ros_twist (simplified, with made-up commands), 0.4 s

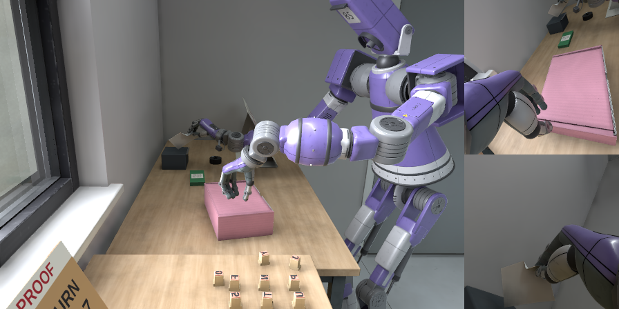R 609 -546 168, 59 -68 -42, 28 -32 91, 0, tips 14 45 123, 19 54 125, 4 52 124, -12 47 120. L 612 99 147, -7 -4 -100, -49 87 0, 22, tips 15 -29 125, 21 -66 125, 4 -65 125, -12 -66 121. Base. Camera 945 968 569, -32 -90 -31, -95 33 2

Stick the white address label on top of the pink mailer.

right_twist: {linear: {x: -0.001, y: 0.092, z: 0.079}, angular: {x: -0.09, y: 0.05, z: 0.11}}
right_gripper: {position: 0.000}
right_thumb: {thumb_x: 0.001, thumb_y: 0.005, thumb_z: -0.003}
right_index: {index_x: 0.000, index_y: -0.005, index_z: -0.003}
right_middle: {middle_x: -0.002, middle_y: -0.003, middle_z: -0.002}
right_ring: {ring_x: 0.000, ring_y: 0.000, ring_z: 0.000}
left_twist: {linear: {x: 0.000, y: 0.000, z: 0.000}, angular: {x: 0.00, y: 0.00, z: 0.00}}
left_gripper: {position: 0.021}
left_thumb: {thumb_x: 0.000, thumb_y: 0.000, thumb_z: 0.000}
left_index: {index_x: 0.000, index_y: 0.000, index_z: 0.000}
left_middle: {middle_x: 0.000, middle_y: 0.000, middle_z: 0.000}
left_ring: {ring_x: 0.000, ring_y: 0.000, ring_z: 0.000}
cmd_vel: {linear: {x: 0.000, y: 0.000}, angular: {z: 0.000}}
